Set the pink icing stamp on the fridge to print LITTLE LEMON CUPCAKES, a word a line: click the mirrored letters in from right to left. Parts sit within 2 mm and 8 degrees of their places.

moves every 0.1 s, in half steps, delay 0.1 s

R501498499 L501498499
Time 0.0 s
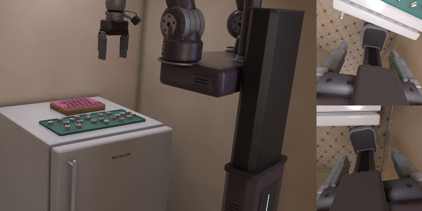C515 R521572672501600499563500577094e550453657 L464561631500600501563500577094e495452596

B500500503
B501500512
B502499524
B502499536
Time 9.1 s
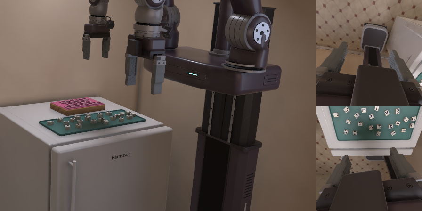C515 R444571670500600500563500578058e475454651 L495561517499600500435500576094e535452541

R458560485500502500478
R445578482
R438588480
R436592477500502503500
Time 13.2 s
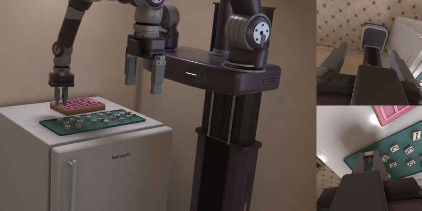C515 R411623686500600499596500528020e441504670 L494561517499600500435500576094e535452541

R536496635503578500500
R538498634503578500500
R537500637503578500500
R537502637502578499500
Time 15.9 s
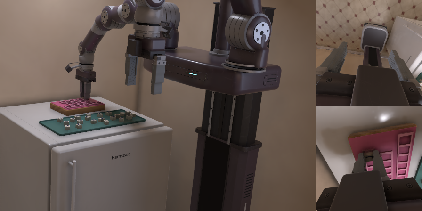C515 R424629740500600500571500429020e458529696 L495561517499600500435500576094e535452541

R503512498
R503516498
hold
hold
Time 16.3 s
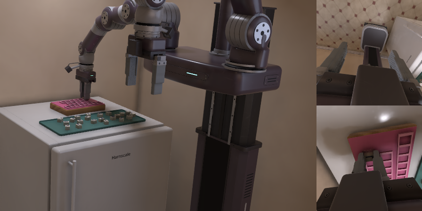C515 R424629739500600500571500429020e458531695 L495561517499600500435500576094e535452541

hold
R503510500
R503506500
R503502500
R503500500500500500510
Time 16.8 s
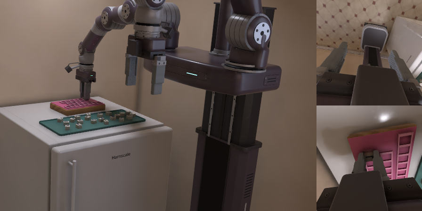C515 R424629739500600500571500429020e458530695 L495561517499600500435500576094e535452541

R503500500500500500508
hold
hold
R502492496
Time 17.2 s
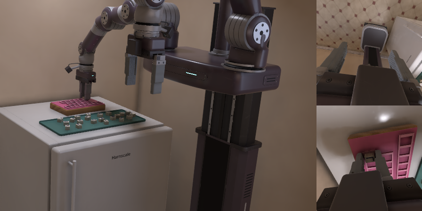C515 R425630740500600500571500429028e458530696 L495561517499600500435500576094e535452541

R502480496
R502468496500500500497
R504470489500502500500
R509482473500504500500
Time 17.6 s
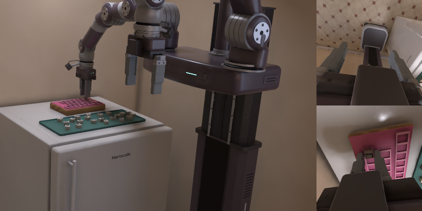C515 R425625739500600500570500429025e458524696 L495561517499600500435500576094e535452541

R514490448500508500500
R519492424500514500500
R524494402500518500500
R527496389500520500500
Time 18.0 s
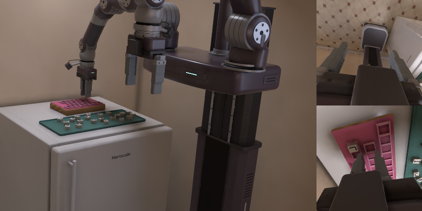C515 R428624724500600501564501423025e456511691 L495561517499600500435500576094e535452541

R529502385498520501500
R530506387497520500500
R525510400497516500500
R521510417499514498500e479486473 Le502500499
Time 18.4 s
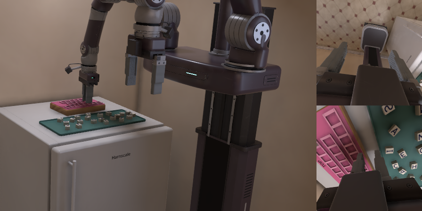C515 R434625702500600501552501415025e453503683 L495561517499600500435500576094e535452541

R515508442500510500500
R510506464498506501500
R506504485
hold
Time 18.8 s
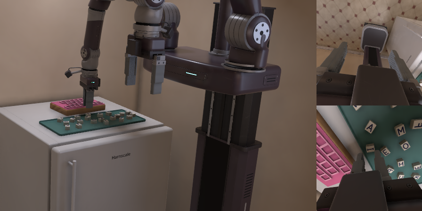C515 R436627693500600500548500412025e451502680 L494561517499600500435500576094e535452541

hold
hold
R503512498
R503526498
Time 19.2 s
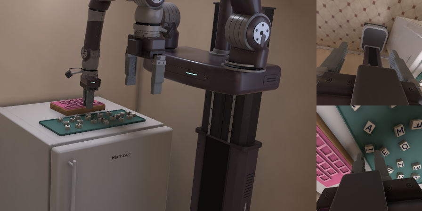C515 R436628693500600500548500412025e451503681 L495561517499600500435500576094e535452541

R503534498
R502534499
R502526499500500500500
R502516499
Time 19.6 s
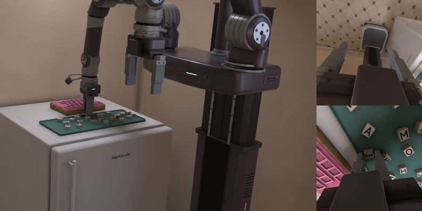C515 R436635693500600500548500412025e449509682 L495561517499600500435500576094e535452541

R502506499
hold
hold
R503498500
R503498500500500500475
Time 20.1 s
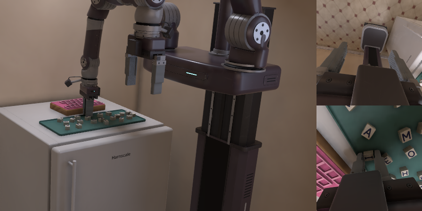C515 R436636693500600500548500412025e449511682 L495561517499600500435500576094e535452541

hold
hold
hold
R502494499
R502476499
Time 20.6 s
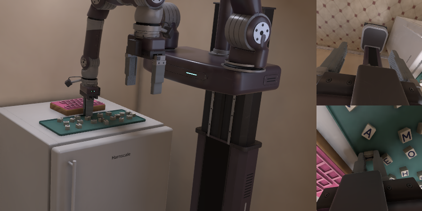C515 R436635693500600500548500412020e449510682 L495561517499600500435500576094e535452541

R501458502
R499450511500498500500
R493452523500496500500
R485460545500492500500
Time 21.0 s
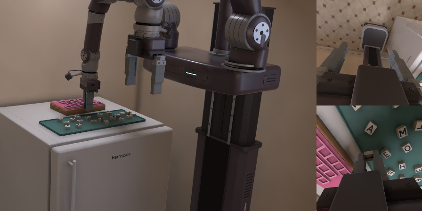C515 R435626697500600500550500413020e451502681 L495561517499600500435500576094e535452541

R477472567500488500500
R469484586500484500500
R465492597502482499500
R463498604502480499500
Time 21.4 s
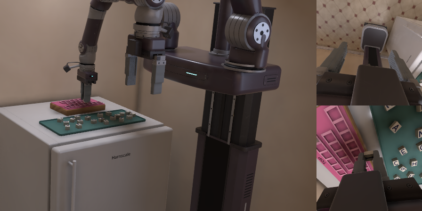C515 R429623712500600499558499419020e453505687 L495561517499600500435500576094e535452541

R463500601503480500500
R469502589501482502500
R475502571501486502500
R483504549503492500500
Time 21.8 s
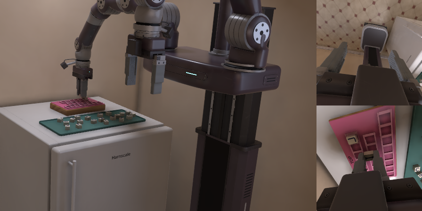C515 R421624732500600499569499427020e454518693 L495561517499600500435500576094e535452541

R490502529503496500500
R494500512
R500498503501498502500
hold
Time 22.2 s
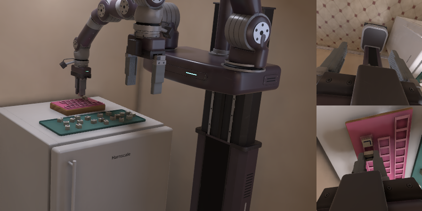C515 R420624735500600500570500429020e455523693 L495561517499600500435500576094e535452541

hold
R503508500
R503516500
R504518499500498500500
